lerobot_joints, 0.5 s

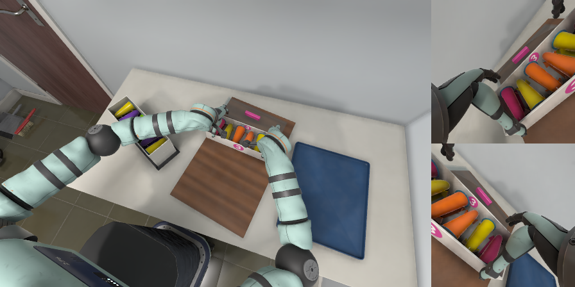R joints 61 48 -40 81 67 -81 61, 660 -246 81, 0 0 -100, 100 0 0, 81, tips 13 -19 99, 18 98 99, 3 99 100. L joints 85 12 -60 53 61 -83 84, 660 -46 83, 0 0 -100, -100 1 0, 81, tips 12 19 99, 18 -98 99, 4 -98 100. Torso joints 202. Base. Camera 304 -234 760, 36 22 -91, 43 -90 -5
{"right_j1.pos": 60.9, "right_j2.pos": 47.6, "right_j3.pos": -39.8, "right_j4.pos": 80.6, "right_j5.pos": 66.7, "right_j6.pos": -80.5, "right_j7.pos": 60.9, "right_grip.pos": 100, "right_thumb_x.pos": 12.8, "right_thumb_y.pos": -19.4, "right_thumb_z.pos": 98.7, "right_index_x.pos": 17.7, "right_index_y.pos": 98.1, "right_index_z.pos": 99.2, "right_middle_x.pos": 3.5, "right_middle_y.pos": 98.6, "right_middle_z.pos": 99.9, "left_j1.pos": 85.1, "left_j2.pos": 11.6, "left_j3.pos": -60.3, "left_j4.pos": 53.0, "left_j5.pos": 61.2, "left_j6.pos": -83.1, "left_j7.pos": 83.8, "left_grip.pos": 100, "left_thumb_x.pos": 12.4, "left_thumb_y.pos": 19.2, "left_thumb_z.pos": 98.6, "left_index_x.pos": 17.8, "left_index_y.pos": -97.8, "left_index_z.pos": 99.1, "left_middle_x.pos": 3.5, "left_middle_y.pos": -98.2, "left_middle_z.pos": 100.4, "t1.pos": 202.3, "forward.pos": 0.0, "left.pos": 0.0, "turn_left.pos": 0.0}

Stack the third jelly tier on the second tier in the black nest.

{"right_j1.pos": 59.3, "right_j2.pos": 46.5, "right_j3.pos": -40.4, "right_j4.pos": 79.3, "right_j5.pos": 64.0, "right_j6.pos": -77.5, "right_j7.pos": 59.9, "right_grip.pos": 100, "right_thumb_x.pos": 12.8, "right_thumb_y.pos": -19.8, "right_thumb_z.pos": 98.8, "right_index_x.pos": 17.7, "right_index_y.pos": 98.5, "right_index_z.pos": 99.0, "right_middle_x.pos": 3.5, "right_middle_y.pos": 98.6, "right_middle_z.pos": 100.6, "left_j1.pos": 83.6, "left_j2.pos": 10.4, "left_j3.pos": -61.2, "left_j4.pos": 50.9, "left_j5.pos": 58.9, "left_j6.pos": -80.3, "left_j7.pos": 83.6, "left_grip.pos": 100, "left_thumb_x.pos": 12.5, "left_thumb_y.pos": 19.5, "left_thumb_z.pos": 98.4, "left_index_x.pos": 17.8, "left_index_y.pos": -97.9, "left_index_z.pos": 99.0, "left_middle_x.pos": 3.5, "left_middle_y.pos": -98.3, "left_middle_z.pos": 100.3, "t1.pos": 202.3, "forward.pos": 0.0, "left.pos": -0.1, "turn_left.pos": 0.0}
